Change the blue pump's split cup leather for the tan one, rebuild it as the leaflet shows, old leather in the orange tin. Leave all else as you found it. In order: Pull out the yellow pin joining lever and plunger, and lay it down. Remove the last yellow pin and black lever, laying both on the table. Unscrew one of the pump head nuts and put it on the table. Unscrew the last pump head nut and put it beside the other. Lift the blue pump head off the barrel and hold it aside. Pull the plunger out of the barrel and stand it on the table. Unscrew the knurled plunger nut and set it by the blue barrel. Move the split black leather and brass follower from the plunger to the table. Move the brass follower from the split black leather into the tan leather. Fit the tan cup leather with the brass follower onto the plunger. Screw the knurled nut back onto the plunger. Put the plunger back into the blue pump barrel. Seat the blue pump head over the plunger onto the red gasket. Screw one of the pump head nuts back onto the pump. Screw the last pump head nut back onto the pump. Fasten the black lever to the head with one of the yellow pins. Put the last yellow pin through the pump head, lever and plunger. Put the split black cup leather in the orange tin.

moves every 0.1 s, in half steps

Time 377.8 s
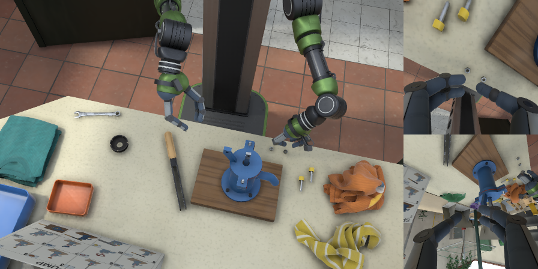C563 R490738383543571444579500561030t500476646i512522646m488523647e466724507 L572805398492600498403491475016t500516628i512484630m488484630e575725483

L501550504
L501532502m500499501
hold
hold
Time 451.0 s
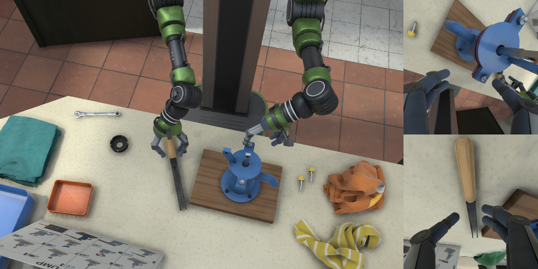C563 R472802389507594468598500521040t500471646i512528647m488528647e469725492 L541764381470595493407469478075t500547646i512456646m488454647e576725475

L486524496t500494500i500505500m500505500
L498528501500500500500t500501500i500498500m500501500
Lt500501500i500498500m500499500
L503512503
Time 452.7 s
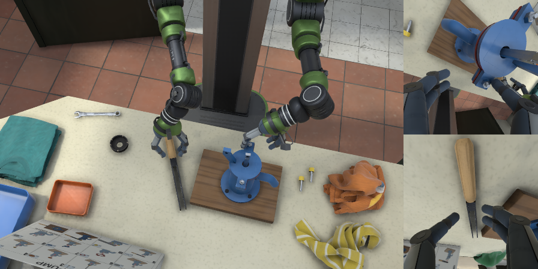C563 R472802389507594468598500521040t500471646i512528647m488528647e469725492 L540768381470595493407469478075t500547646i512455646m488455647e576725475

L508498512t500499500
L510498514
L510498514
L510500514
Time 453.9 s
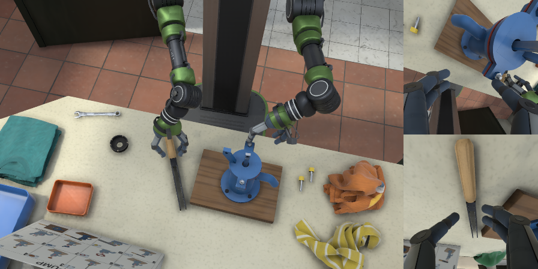C563 R472802389507594468598500521040t500471646i512528647m488528647e469725492 L545768385470595493407469479075t500547645i512455646m488455647e576725479

L513500488
L512500484
L509500481
L508500477
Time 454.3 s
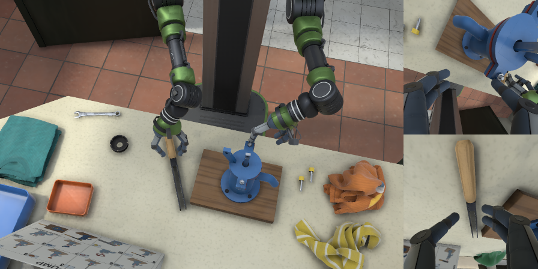C563 R472802390507594467598500521040t500471646i512528647m488528647e469725492 L547768385469595494407469480075t500546645i512455646m488455647e577725478

L500500500500500500500t500498500
L500500500500498500500
hold
Lt500499500
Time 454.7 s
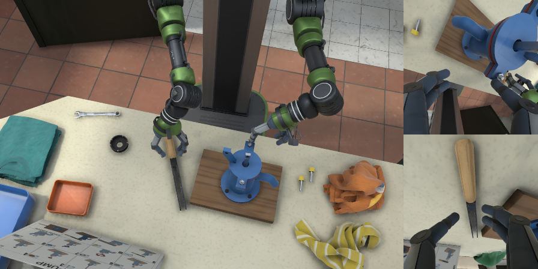C563 R472802389507594468598500521040t500471646i512528647m488528647e469725492 L547768385469595494407469481074t500546645i512455646m488455647e577725478

hold
hold
hold
Lt500500501
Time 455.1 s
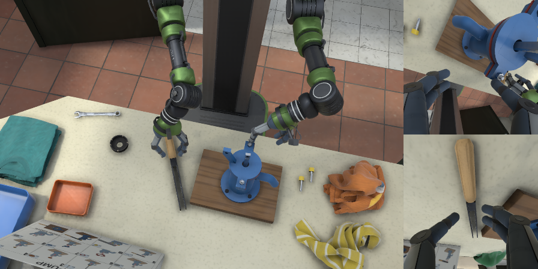C563 R472802389507594468598500521040t500471646i512528647m488528647e469725492 L547768385469595494407469481074t500546646i512455646m488455647e577725478

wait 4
L502500493499496498500
L504502491499494498500
L506502486499492498500t500501499
L507502481
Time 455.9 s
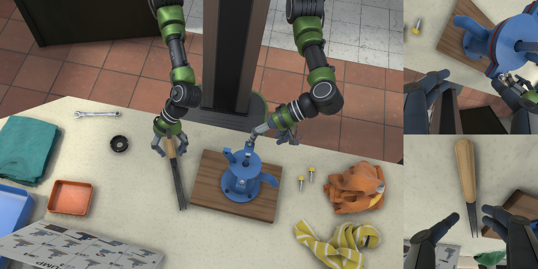C563 R472802390507594467598500521040t500471646i512528647m488528647e469725492 L547768385469595494407469480075t500547646i512455646m488455647e577725478

L505500476
L504500470
L501502498500500500500
hold
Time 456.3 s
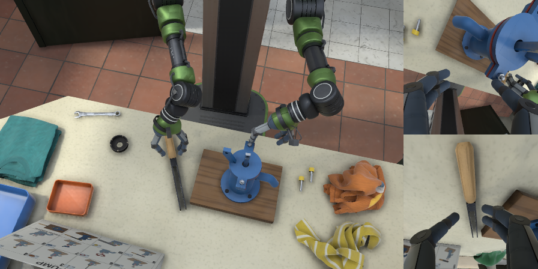C563 R472801390507594467598500521040t500471646i512528647m488528647e469725492 L547768385469595494407469482075t500547645i512455646m488455647e577725476

hold
hold
Lt500499501
hold
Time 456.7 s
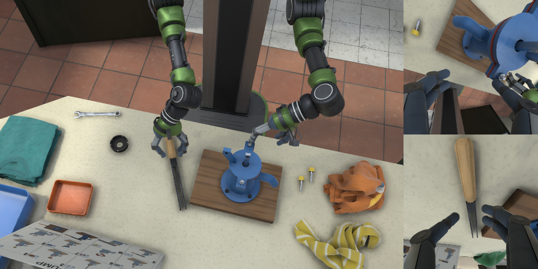C563 R472802389507594468598500521040t500471646i512528647m488528647e469725492 L547768385469595495407468482076t500548645i512455646m488455647e577725477

hold
Lt500498500
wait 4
R501518496 L504488501t500496500i500503500m500502500
R504538491 L507476504t500489500i500511500m500511500
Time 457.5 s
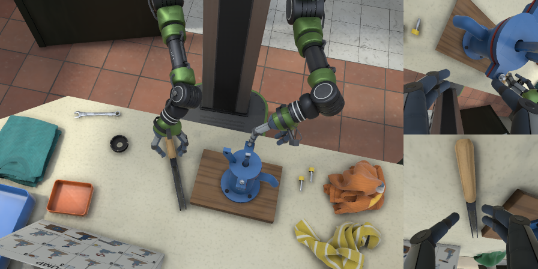C563 R472802389507594468598500521040t500471646i512528647m488528647e469725492 L547768385469595495407469481075t500547645i512455646m488455647e577725477

R504554484500498500500 L519458509t500488500i500512500m500512500
R506556484 L534450515t500488500i500512500m500512500
R504548486 L567454522t500488500i500512500m500512500
R504538491t500505500i500496500m500495500 L601464525501500496500t500488500i500512500m500512500
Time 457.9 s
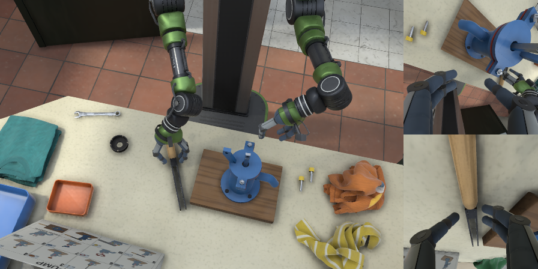C563 R473811386507594468598500521040t500471646i512528647m488528647e470724486 L552762386469595494407469480046t500532646i512469646m488469647e577725479

R503524495t500506500i500495500m500494500 L627478513500500485500t500497500i500502500m500502500
Rt500506500i500495500 L639488497500500473500t500489497i500508498m500509498
R500504500t500506500i500495500m500494500 L640498480500500465500t500498500i500502500m500502500
Rt500506500i500495500m500494500 L636510473501500460500t500489497i500508498m500509498
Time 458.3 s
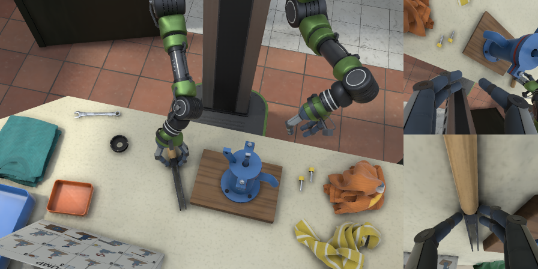C563 R473814386507594468598500522028t500477646i512523647m488522647e471724484 L572759387479598494405478480027t500522644i512477646m488477646e577725475

Rt500506500i500495500m500494500 L619530472502502462500t500501501i500501501m500501501
Rt500506500i500495500m500494500 L600552477501502466500t500495499i500504500m500504499
Rt500501499i500495500m500499499 L571580486t500489497i500509498m500509498
Rt500503499i500499500m500497499 L547604490t500503501i500500501m500499500
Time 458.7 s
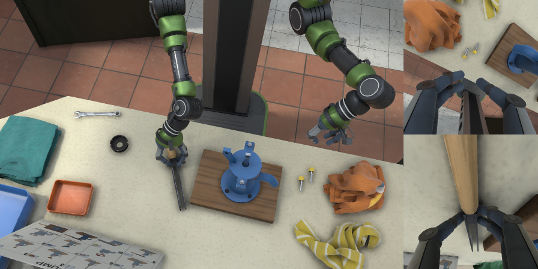C563 R473814385507594468598500522019t500482646i512518647m488518647e471724484 L590766383496600494402495481017t500516643i512482645m488482645e580724470

Rt500513495i500492497m500490496 L526628497500500494500t500506502i500497501m500497501
Rt500523490i500485494m500483494 L511644501
Rt500528485i500479491m500477490 L503650503
R499496502i500479491 L499648504
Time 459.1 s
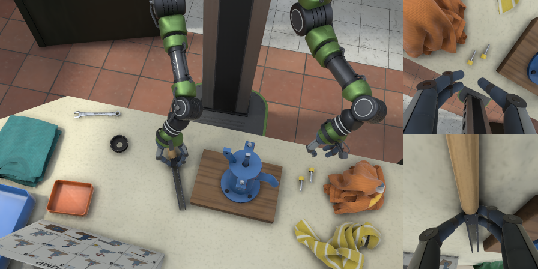C563 R473814385507594468598500522016t500484645i512518647m488517647e471724484 L593788382498600495402498481025t500521645i512480646m488480646e580724469

R501484502t500525487m500476490 L499626504
R501468502 L499598504
R500444500i500478490 L501560504
R499424502
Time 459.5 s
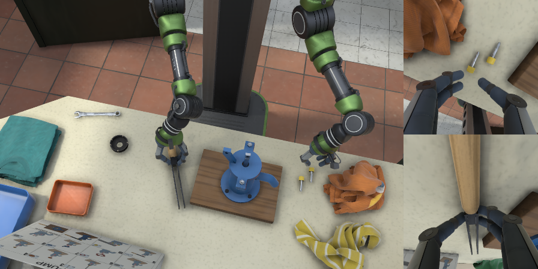C563 R473810385507594468598500522016t500485645i512518647m488517647e470724486 L593805382499600495402498481025t500522645i512479646m488480646e581724466

R499394502
R499372504 L499500502
R499356502
R499352504
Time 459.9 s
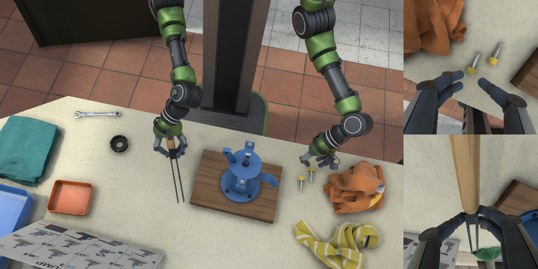C563 R473793386507594467598500521016t500485645i512518647m488517647e469725491 L593806382499600495402498481025t500522645i512479646m488480646e582724465

R501348502
R501348502
R501348502
R501350502500498500500
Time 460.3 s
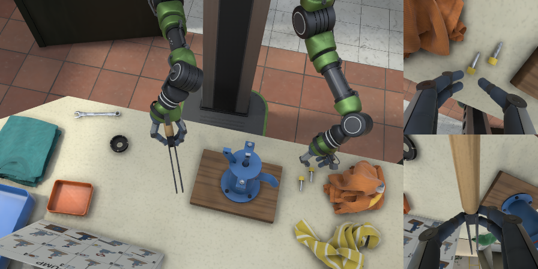C563 R473770385507594467598500522016t500485645i512518647m488517647e469725492 L593806382499600495402498481025t500522645i512479646m488480646e582724465

R503364497502488499500
R505384490503476497500
R506412486504456493500
R506436484503438489500
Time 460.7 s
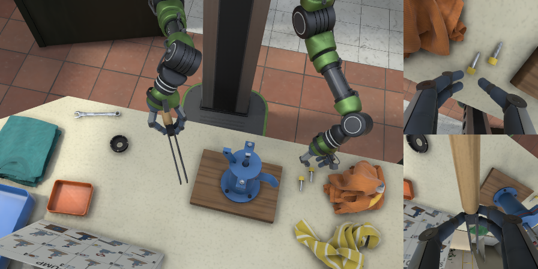C563 R474751384512595470595498532016t500485645i512518647m488517647e470724488 L593806382499600495402498481025t500522645i512479646m488480646e582724465

R503452482502426487500
R505460480502420487500
R506462477502418487500
R508466477504418486500
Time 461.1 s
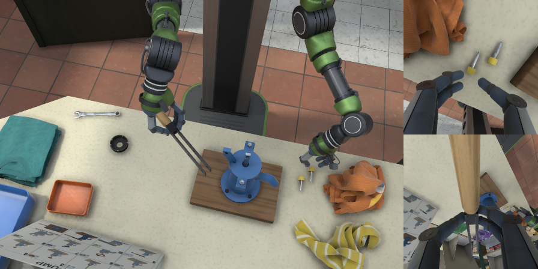C563 R476744381529594481574490567016t500485645i512518647m488517647e469724484 L593806382499600495402498481025t500522645i512479646m488480646e582724465

R510468476504418486500
R512472478502420487500
R517478480502428487500t500524488i500477489
R524484481501442489500
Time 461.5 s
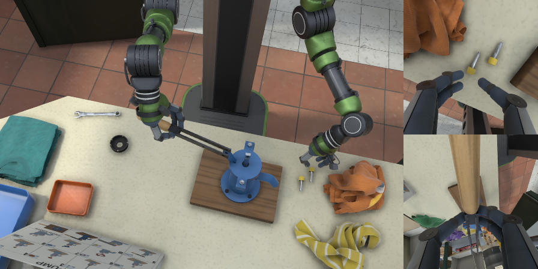C563 R478741378541591499538484591016t500485645i512518647m488517647e466722474 L593806382499600495402498481025t500522645i512479646m488480646e582724465

R539494483500462494500
R553504482
R560512485
R557514488
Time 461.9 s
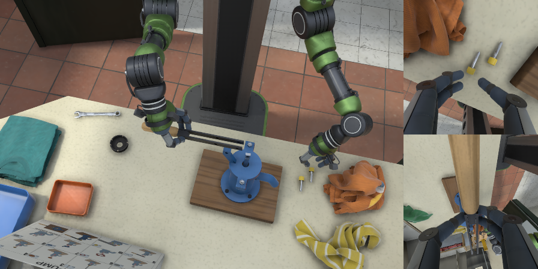C563 R485741375543590506522483596016t500485645i512517647m488517647e467720469 L593806382499600495402498481025t500522645i512479646m488480646e581724466

R540510493
R522506496
hold
R501498502
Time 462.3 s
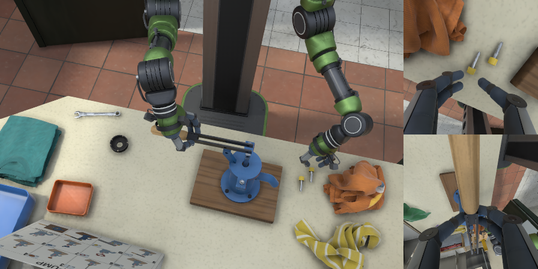C563 R490743373543590506522483596016t500485645i512517647m488517647e468720468 L593807382499600495402498481025t500522645i512479646m488480646e581724466

hold
hold
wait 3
R497496503t500523489m500476489
hold
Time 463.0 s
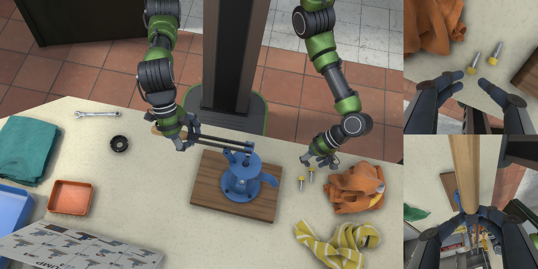C563 R490743373543590506522483596016t500485645i512517647m488517647e468720468 L593806382499600495402498481025t500522645i512479646m488480646e582724466

hold
hold
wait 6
L499512502500494500500
L498528501500490500500
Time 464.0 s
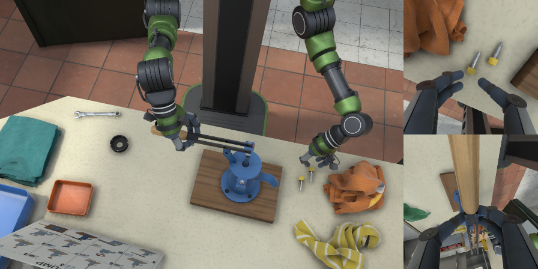C563 R490743373543590506522483596016t500485645i512517647m488517647e468720468 L593807382499600495402498479025t500522645i512479646m488480646e582724465

L498538501500486500500
L500540500498486501500
L501534502
L499528502
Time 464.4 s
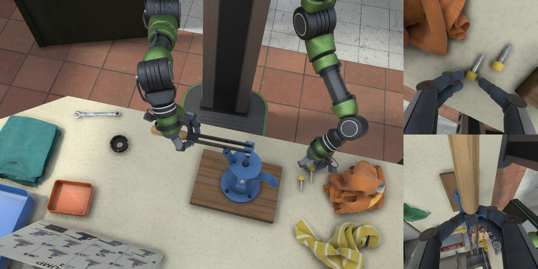C563 R490743373543590506522483596016t500485645i512517647m488517647e468720468 L593814382499600494404498473025t500522645i512479646m488480646e582724464

hold
L499508502
hold
Lt500496500i500504500m500503501
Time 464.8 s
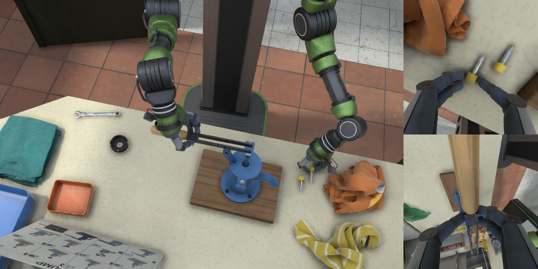C563 R490742373543590506522483596016t500485645i512517647m488517647e468720468 L593815382499600494404498472025t500522645i512479646m488480646e582724464

Lt500490500i500510500m500510501
Lt500497499i500502499m500501500
L499502504500500500500t500493497i500506498m500506498
Lt500489495i500509497m500508497
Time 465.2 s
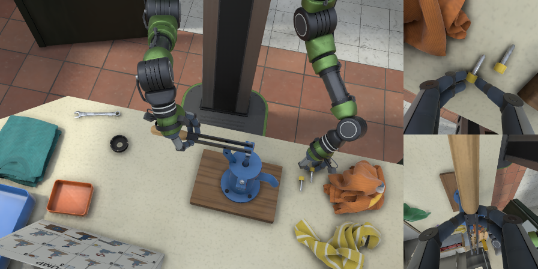C563 R490743373543590506522483596016t500485645i512517647m488517647e468720468 L593815382499600494404498472012t500515644i512485646m488485645e582724463

Ri500476488
R499496504
Lt500493498i500510497
L499500502t500494498
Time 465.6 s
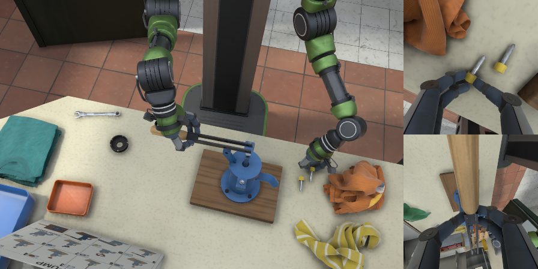C563 R490742373543590506522483596016t500484645i512517646m488517647e468720468 L593815382499600494404498472007t500512643i512484646m488492644e582724464

Li500511496
Lm500501500
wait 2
R499508496512498497500 L499488502
R499518490523494493500 L499474502
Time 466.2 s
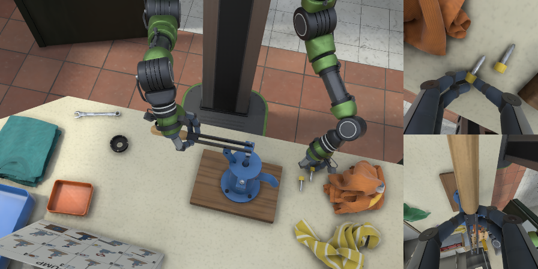C563 R490743373543590507522482596016t500484645i512517646m488517647e468720468 L593815382499600494404498472006t500512644i512485646m488493643e582724464

R500528485532492489500 L499448502498502501500
R499530484532492489500 L500422500494504502500
R501528489524494491500 L501392502492506500500
R499522496 L499370504490506501500
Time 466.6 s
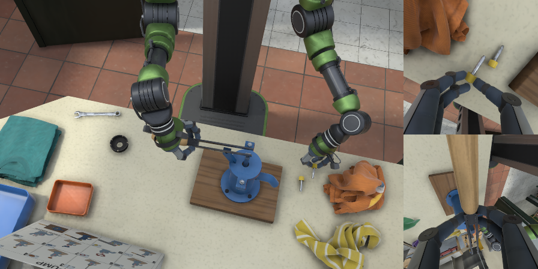C563 R491748371548585523517465592016t500484645i512517646m488517646e467716459 L593805382499600492403497474006t500512644i512485646m488493643e581724468

R499514504 L499354504490508501500
R500506508 L500350506488508503500
R501502510496500501500 L495350506488508503500
R501500510490500503500 L489358505488508503500
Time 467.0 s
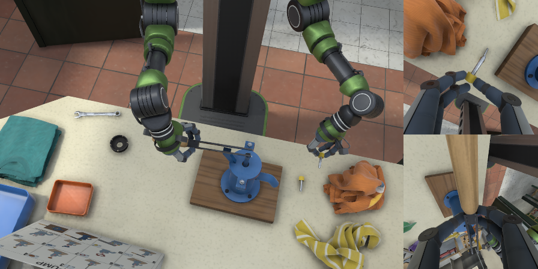C563 R491750372549584525516463592016t500484645i512517646m488517646e467716458 L593782382497599486403494478006t500512644i512485646m488493643e578725474

R501498510481502506500t500523490 L474370505490508503500
R501498510473504508500 L460384507490508503500t500494498i500512496
R501498512465504510500 L439402511
R501498512464504511500 L423420514
